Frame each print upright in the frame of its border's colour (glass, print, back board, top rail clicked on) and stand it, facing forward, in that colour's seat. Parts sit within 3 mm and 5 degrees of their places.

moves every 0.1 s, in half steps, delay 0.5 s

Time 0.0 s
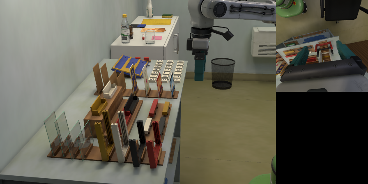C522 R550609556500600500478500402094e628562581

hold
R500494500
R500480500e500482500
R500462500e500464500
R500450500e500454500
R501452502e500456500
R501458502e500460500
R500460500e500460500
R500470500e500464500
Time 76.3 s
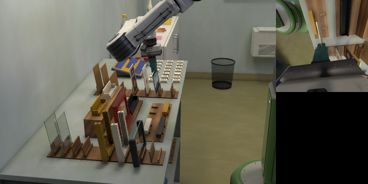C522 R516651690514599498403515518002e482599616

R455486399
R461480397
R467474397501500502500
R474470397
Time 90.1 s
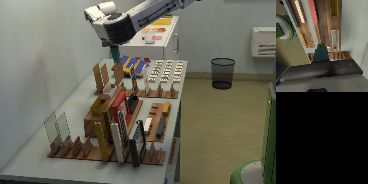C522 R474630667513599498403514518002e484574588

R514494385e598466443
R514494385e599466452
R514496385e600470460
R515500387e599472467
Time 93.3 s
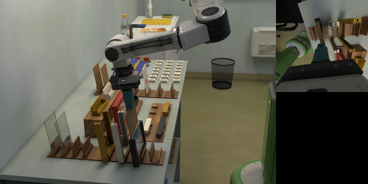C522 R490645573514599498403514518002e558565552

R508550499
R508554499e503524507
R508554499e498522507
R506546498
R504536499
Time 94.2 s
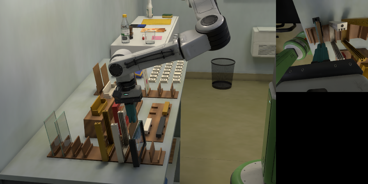C522 R492660573514599498403514518002e559573554

hold
hold
R500498500500500500540
R500498500500500500540
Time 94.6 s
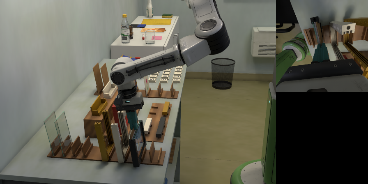C522 R493666573514599498403514518002e559576555

R500498500500500500540
R500500500500500500540
R500500500500500500537
hold
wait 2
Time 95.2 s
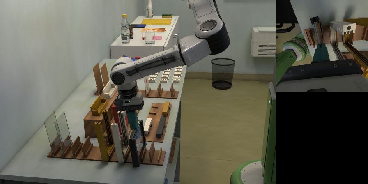C522 R493666573513599498403514518004e559576555

hold
hold
R500494500
R498486501
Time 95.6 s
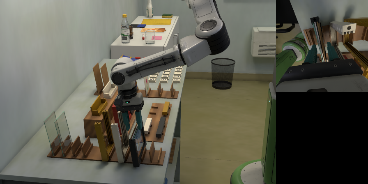C522 R493666573513599498403514518040e559576555

R498474505
R500462511
R509456524501500502500
R521458543
R530470561499500503500
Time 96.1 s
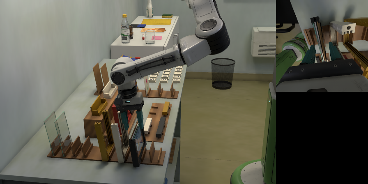C522 R493665573514599498403514518046e559576555

R538490573500500504500
R544512582502500506500
R547528585502500506500
R548540582502500506500
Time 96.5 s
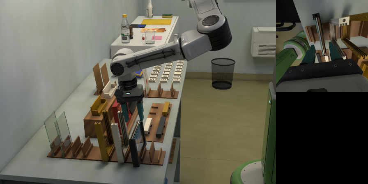C522 R494657576513599498402513518046e560572554

R548546582503500507500
R548550580503500507500
R547552578501500508500
R545556573500500506500e523552532
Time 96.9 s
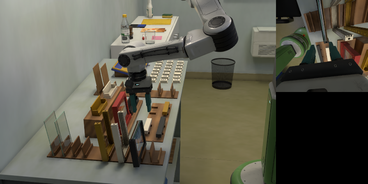C522 R502657592509600498402509518046e565573555

R541560568501500504500e521554533
R534560556501500504500e513546529
R524556540e507536523
R516544524e503526518
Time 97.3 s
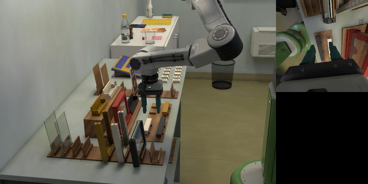C522 R511665607504600499402504518046e570582559

R506532511e500516511
R503518503e500508504
Re501502502
hold
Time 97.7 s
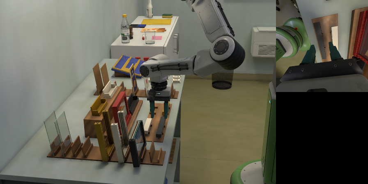C522 R520679623500600500402500518046e574593566

hold
hold
R500510500
R500518500
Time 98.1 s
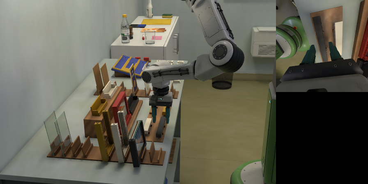C522 R521685625500600500402500518046e574597568

R500526500
R500526500
R500522500
R500512500
hold
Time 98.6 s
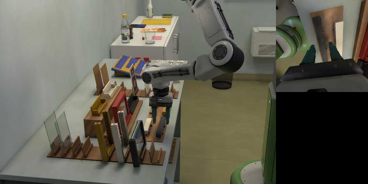C522 R521687625500600500402500518046e574597569

R500500500
R500500500
hold
hold
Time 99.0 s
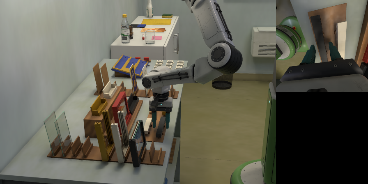C522 R521691625500600500402500518046e573599570

R500500500500500500460
R500500500500500500460
R500500500500500500460
hold
R500498500500500500460
R500498500500500500465
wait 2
R500494500
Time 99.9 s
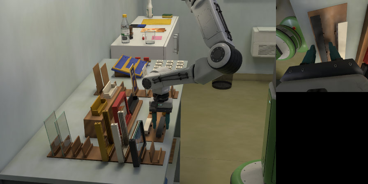C522 R521692625500600500402500518040e573599570

R500484500e508496499
R498466494e510488492
R492446486e506476483
R485430472501500497500e498462473
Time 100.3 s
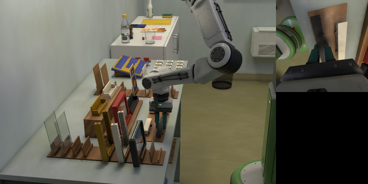C522 R521692625500600500402500518021e573599570

R474422450499500496500e494448466
R466422434498500494500e488442464
R463426424500500494500e485438465
R461430419499500492500e480436465
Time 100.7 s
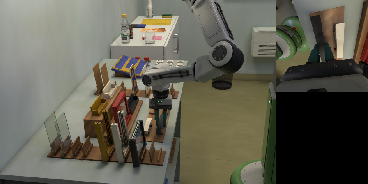C522 R520687624500600500402500518021e574598569

R457434416497500493500e478440470
R457440414497500493500e477444474
R457446409497500493500e481446477
R461462408497500493500
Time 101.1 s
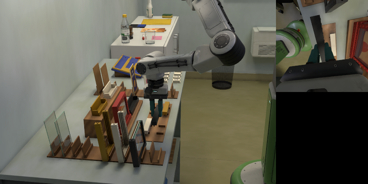C522 R515671613503600499402503518021e573588562

R463482409498500494500
R469506418499500496500
R477526434499500496500
R487534456
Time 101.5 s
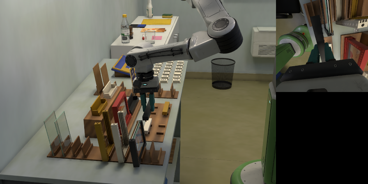C522 R506657595509600498402509518021e569575556

R496530478
R501520491
hold
hold
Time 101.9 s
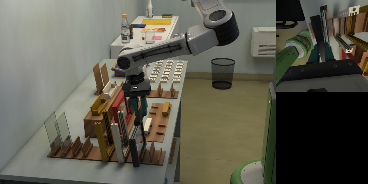C522 R499655576513599497403514518021e565568553

hold
R488502502
R478506504
R476508505
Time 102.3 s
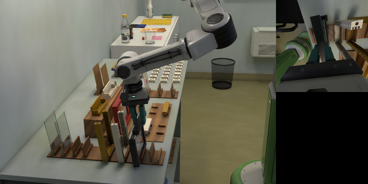C522 R498661572514599497403514518021e564571554

R482508505
R491508504
R496508501
R500506500
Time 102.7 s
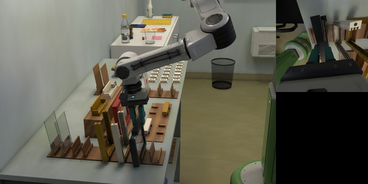C522 R497661572514599497403514518021e563571554

R502506499
R502508499
R502510499
R502508499
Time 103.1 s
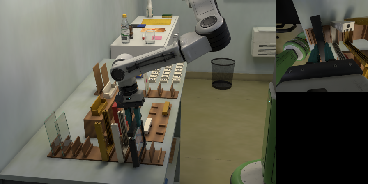C522 R494663573514599497403514518021e559573554

hold
R500502500
hold
hold
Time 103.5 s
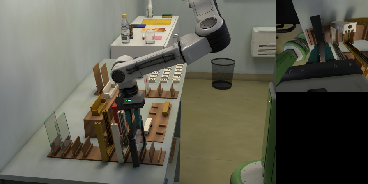C522 R494665572514599497403514518021e559574554

hold
R502504499
R503510501
R502514499
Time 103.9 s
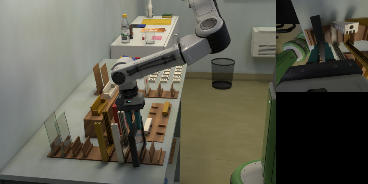C522 R494666572514599497403514518021e559575554

R504518499
R506524498
R506528498
R506532498
hold
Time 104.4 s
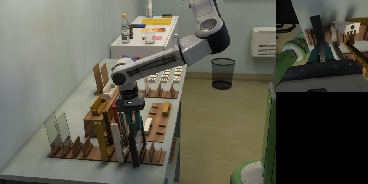C522 R494667572514599497403514518021e559575555

hold
R504518499
R502504499
R500492500
R498478501
R494454507
R493438515
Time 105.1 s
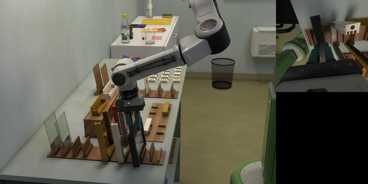C522 R494667572514599497403514518021e559575555

R494434534
R497436555
R500444579
R504456595
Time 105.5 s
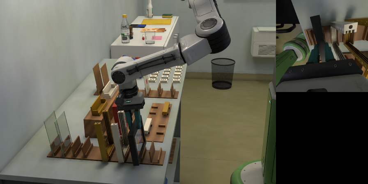C522 R494664573514599497403514518021e559575554

R503470604
R504478607
R503486608
R499490610503500501500
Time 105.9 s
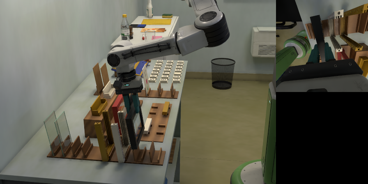C522 R492651581514599496403514518021e558569553

R497492610
R493494610
R490496609
R490496609
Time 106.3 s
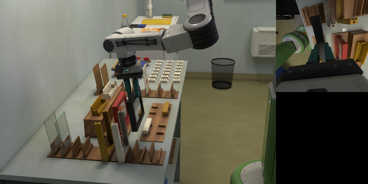C522 R493645603514599496403514518021e549571553

R494496609
R499494610e404532569
R507492609e396508570
R511492607e401506576
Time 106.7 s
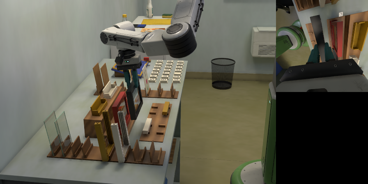C522 R492644626513599497402513518021e532579558

R510496605e413516587
R506502600e418504587
R497514587501500502500e434500579
R486528570e457510566
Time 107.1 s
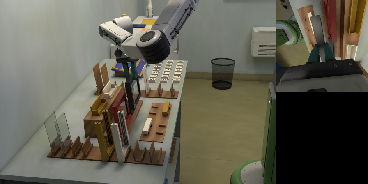C522 R490643650513599497402513518021e512587571

R480540548e481520546
R477546530e494518530
R485538516
R494524507
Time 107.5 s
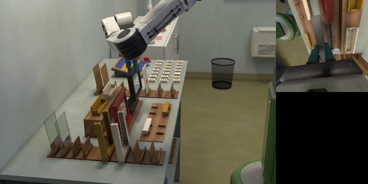C522 R492643671513599497402513518021e492589589

R500510500
hold
hold
hold
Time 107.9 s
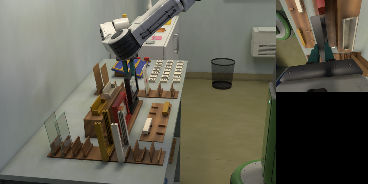C522 R488652681512599497402513518021e486592600

R494500500
R490504502
R488506502
R488506502
R493508503
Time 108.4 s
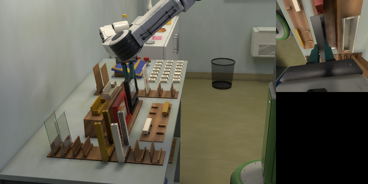C522 R487654681512599497402512518021e486593600

R496510501
R500512500
R502512499
R502510499
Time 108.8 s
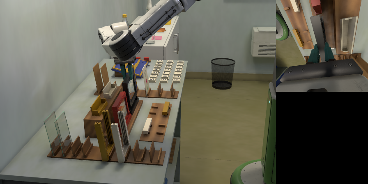C522 R485655681512599497402512518021e486593601

R502508499
hold
R500500500
hold
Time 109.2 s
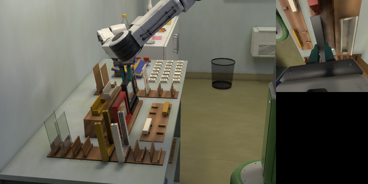C522 R485658682513599497402513518021e486594601

hold
R500506500
R502512499
R502514499
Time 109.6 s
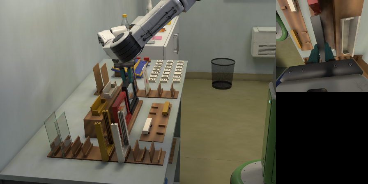C522 R485660682512599497402513518021e487595601

R502512499
R502512499
R502510499
R502506499
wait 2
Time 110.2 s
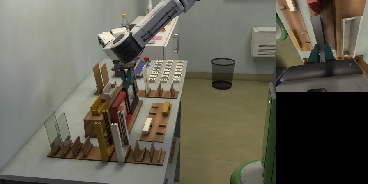C522 R485662682512599497402513518021e488596601

R502506499500500500510
R502506499500500500509
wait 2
R500502500
hold
R500494500
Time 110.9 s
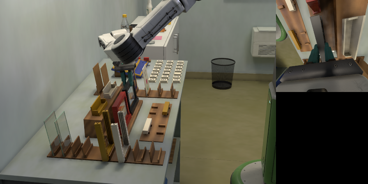C522 R485664681512599497402513518021e488596601

R498484501
R496470500
R492456495
R479448478
